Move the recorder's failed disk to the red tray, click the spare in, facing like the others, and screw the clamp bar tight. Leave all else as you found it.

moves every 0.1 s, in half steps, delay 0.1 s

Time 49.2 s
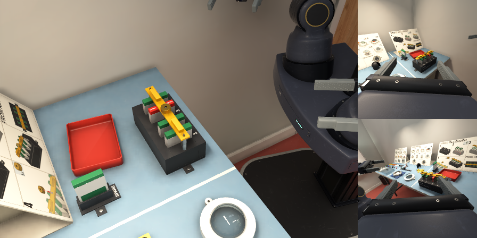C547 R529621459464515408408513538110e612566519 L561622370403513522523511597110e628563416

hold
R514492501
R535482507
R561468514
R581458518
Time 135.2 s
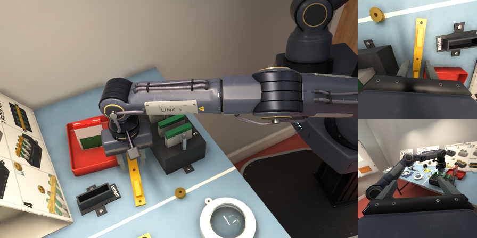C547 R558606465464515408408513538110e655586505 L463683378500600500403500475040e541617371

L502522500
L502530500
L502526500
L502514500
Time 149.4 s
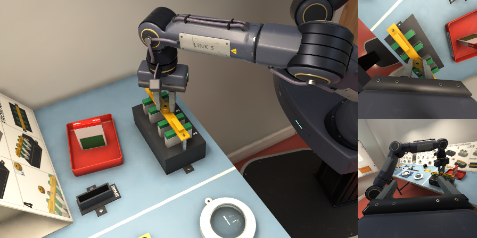C547 R558606465464515408408513538110e655586505 L485659405500600500409500542023e555594369

L502502498500614500500e492520479
L502502498500616500500
L502502498500616500500
L500502498500608500500
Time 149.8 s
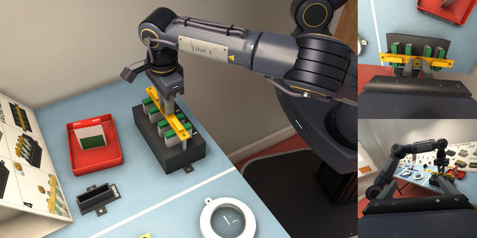C547 R558606465464515408408513538110e655586505 L485659404500600500470500595023e553597366

L500502498500570500500
hold
hold
hold
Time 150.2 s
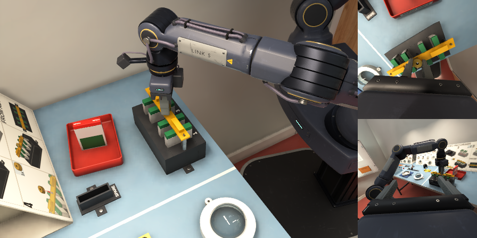C547 R558606465464515408408513538110e655586505 L485659404500600500511500599023e553598365

L500502498500500502511
hold
hold
L502500500500498500500
L502498500
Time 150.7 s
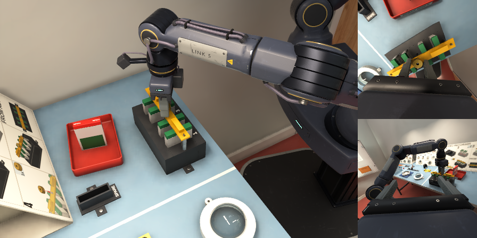C547 R558606465464515408408513538110e655586505 L485660404500600500511500599034e553598364

hold
L502498500500474500500
L502498500500430500500
L502498500500398500500
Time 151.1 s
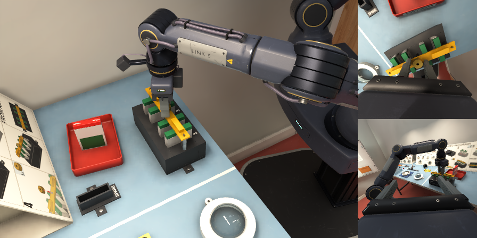C547 R558606465464515408408513538110e655586505 L485660404500600500488500599034e553597365

L502498500500388500500e505488511
L502498500500384500500
L502498500500384500500
L502496500500384500500
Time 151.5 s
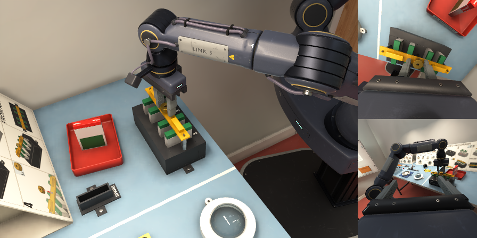C547 R558606465464515408408513538110e655586505 L485660404500600500419500559034e554594368

L502498500500384500500
L502498500500386500500
L502498500500384500500
L502498500500386500500e505490515
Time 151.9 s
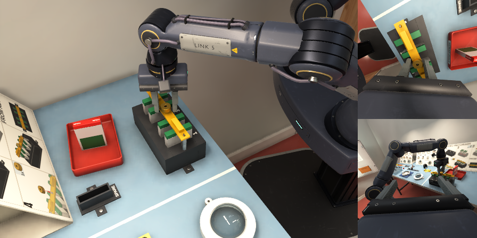C547 R558606465464515408408513538110e655586505 L485659404500600500402500479034e556591372

L502498500500386500500
L502498500500388500500
L502498500500386500500
L502498500500386500500
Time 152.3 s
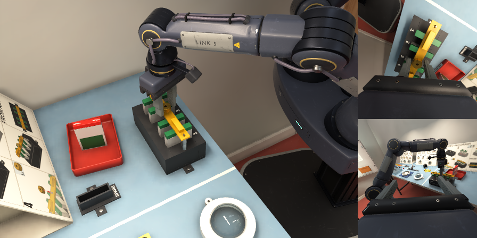C547 R558606465464515408408513538110e655586505 L485659404500600500450500414034e557588376

L502498498500386500500
L502498500500386500500
L502498500500386500500
L502498500500386500500e502492516
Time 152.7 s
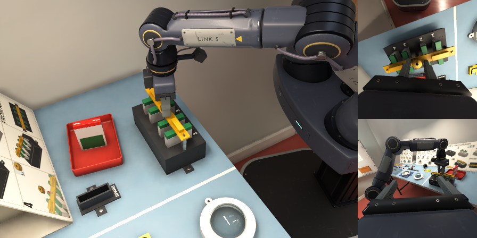C547 R558606465464515408408513538110e655586505 L485659404500600500529500404034e558586381

L502498498500384500500
L502498500500386500500
L502498500500384500500
L502498500500386500500
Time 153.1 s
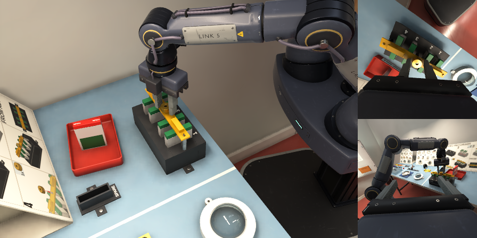C547 R558606465464515408408513538110e655586505 L485659404501600500591500458034e559584385

L502498500500384500500
L502498500500386502500
L502498500500386502500
L502498500500386500500
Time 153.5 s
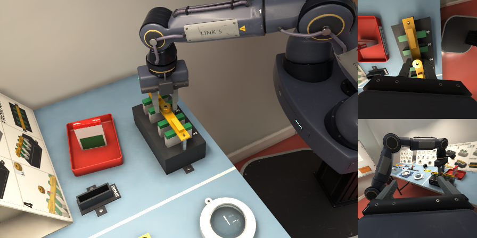C547 R558606465464515408408513538110e655586505 L485659404500600500595500530034e560583389

L502500500500386500500
L502500500500408500500
L502498498500456500500
hold
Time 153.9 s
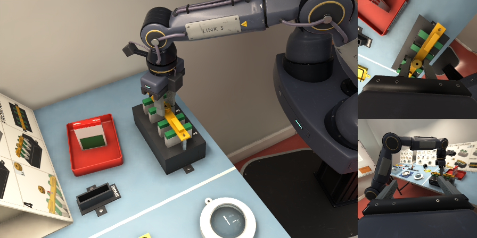C547 R558606465464515408408513538110e655586505 L485659404500600500552500585034e561582395

hold
hold
L502498500500500500466
Le499500492
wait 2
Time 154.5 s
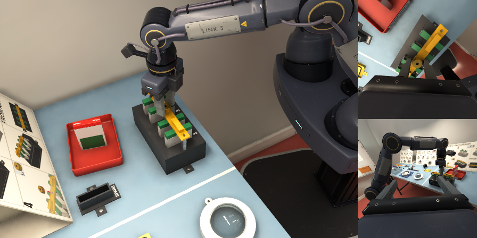C547 R558606465464515408408513538110e655586505 L485659404500600500552500585034e560582394

hold
hold
hold
hold
L502500500500526500500
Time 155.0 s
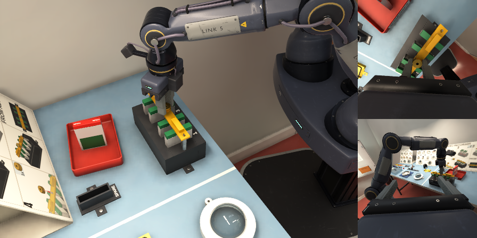C547 R558606465464515408408513538110e655586505 L485659404500600500552500585025e560582394

L502500500500570500500
L502500500500602500500
L502500500500614500500
L502500500500616500500
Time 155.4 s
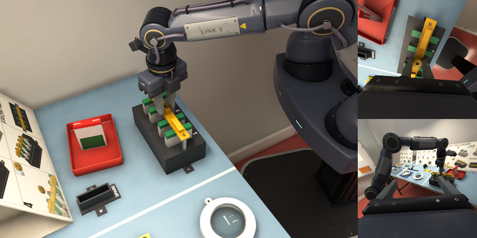C547 R558606465464515408408513538110e655586505 L485659404500600500582500557025e560582391

L502500500500616500500
L502500500500614500500
L502500500500616500500
L502500500500616500500
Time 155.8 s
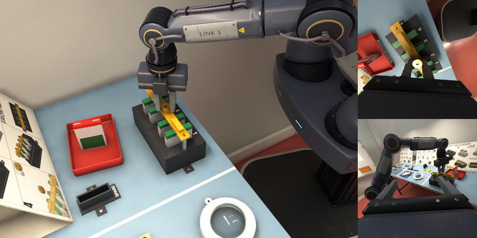C547 R558606465464515408408513538110e655586505 L485659404500600500597500478025e559584386

L502500500500614500500
L502500500500614500500
L502500500500614500500e493514471
L502500500500616498500
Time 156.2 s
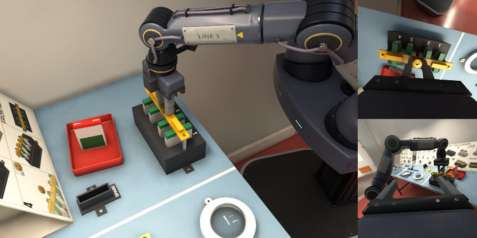C547 R558606465464515408408513538110e655586505 L485659404500600500548500413025e558585382

L502500498500614498500
L502500498500614500500
L502500498500614500500
L502500498500616500500
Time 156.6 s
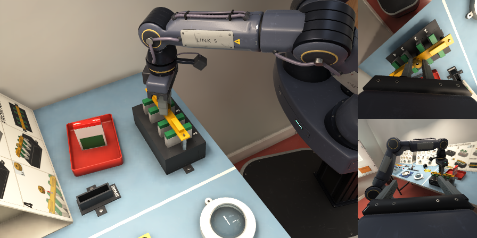C547 R558606465464515408408513538110e655586505 L485659404500600500468500405025e557588377

L502500498500616500500
L502500498500614500500
L502500498500614500500
L502500498500614500500
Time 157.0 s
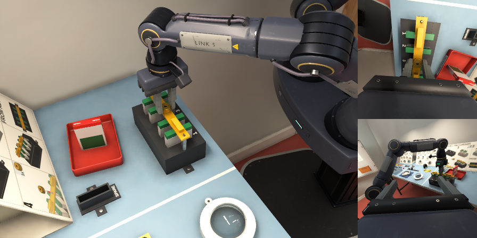C547 R558606465464515408408513538110e655586505 L485659404500600500405500470025e556591372

L502500498500616500500e492518479
L502500498500614500500
L502500498500612500500
L502500498500614500500
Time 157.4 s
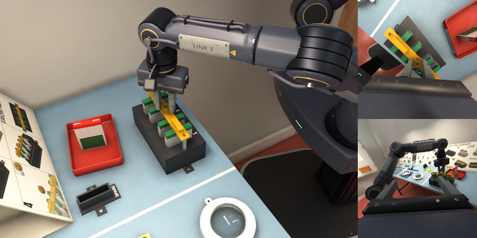C547 R558606465464515408408513538110e655586505 L485659404500600500414500550025e554594368

L502500498500616500500
L502500498500614500500
L502500498500616500500e491520485
L502500498500592500500
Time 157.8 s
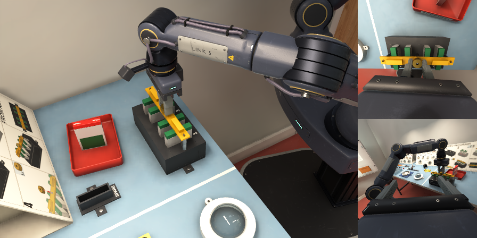C547 R558606465464515408408513538110e655586505 L485659404500600500479500598025e553598365

L502500500500546500500
hold
hold
L502500500500500500510
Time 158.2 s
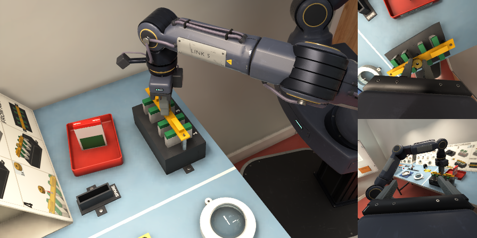C547 R558606465464515408408513538110e655586505 L485659404500600500510500599025e553599365

L502500498500500500509
hold
L502498500
L502498502500492500500
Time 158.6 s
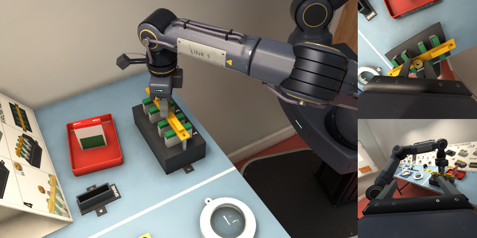C547 R558606465464515408408513538110e655586505 L485660404500600500510500599035e553599365

L502498502500454500500
L502498500500412502500
L502496500500390502500
L502498500500386500500
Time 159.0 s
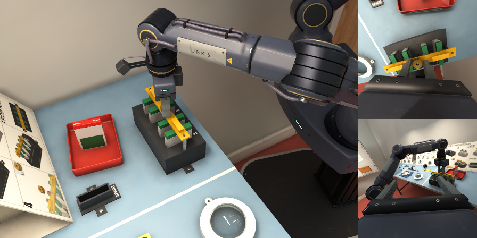C547 R558606465464515408408513538110e655586505 L485660404500600500478500598034e553597366

L502498500500386500500e505490511
L502498500500384500500
L502498500500384500500
L502498500500386500500
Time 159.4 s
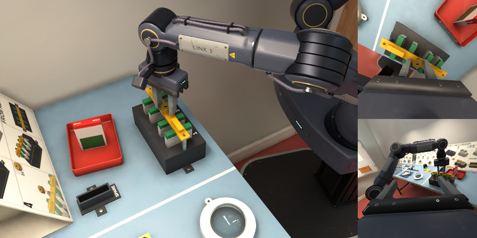C547 R558606465464515408408513538110e655586505 L485659404500600500413500549034e554594368

L502498500500386500500
L502498498500384500500
L502498500500384500500
L502498500500386500500
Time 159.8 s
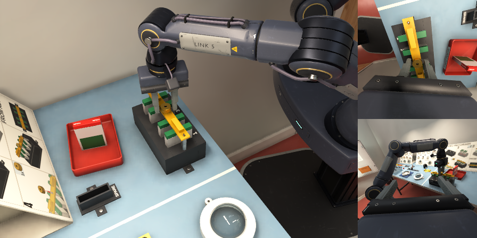C547 R558606465464515408408513538110e655586505 L485659404500600500409500459034e556590374

L502498500500386500500
L502498500500386500500e505490513
L502498500500384500500
L502498498500384500500
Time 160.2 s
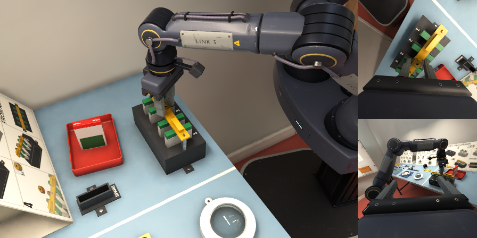C547 R558606465464515408408513538110e655586505 L485659404500600500458500409034e557588376

L502498500500386502500
L502498500500384502500
L502498500500384500500
L502498500500384500500
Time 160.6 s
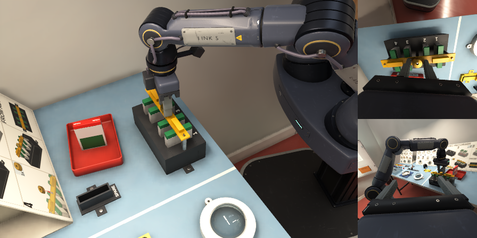C547 R558606465464515408408513538110e655586505 L485659404500600500550500413034e558585382

L502500500500386500500
L504500500500384500500
L502498498502386500500
L502498500500386500500
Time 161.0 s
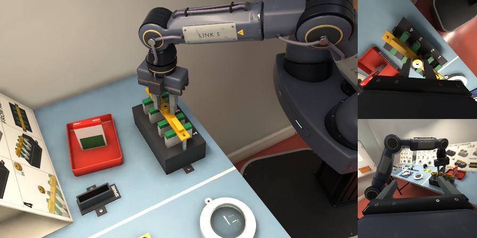C547 R558606465464515408408513538110e655586505 L485659404501600500595499468034e559584386

L502498500500386500500e504496518
L502498500500382500500
L502498498500384502500
L502498500500394500500
